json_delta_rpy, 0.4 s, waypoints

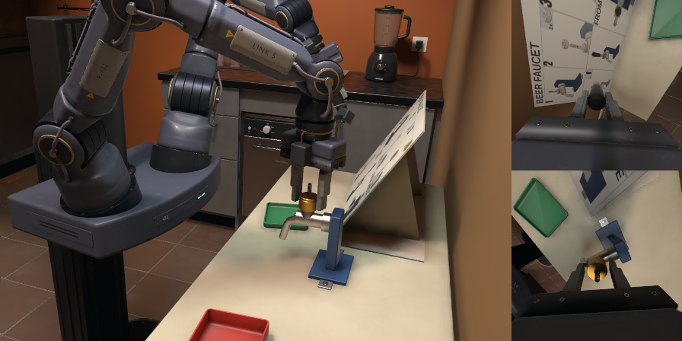R 493 -56 136, 0 0 -100, 96 -27 0, 46. L 417 302 253, 50 15 -85, -82 -23 -52, 30. Base. Camera 753 -802 491, -42 83 -36, 89 46 3

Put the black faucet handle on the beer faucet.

{"right": {"position": {"x": 0.2, "y": -0.2, "z": -0.4}, "rotation": {"roll": 0.0, "pitch": 0.1, "yaw": 51.8}}, "left": {"position": {"x": 0.1, "y": -0.3, "z": 0.2}, "rotation": {"roll": -0.4, "pitch": 0.2, "yaw": 0.2}, "grip": 0.20}, "base": {"forward": 0.8, "left": -0.9, "turn_left": 0.0}}
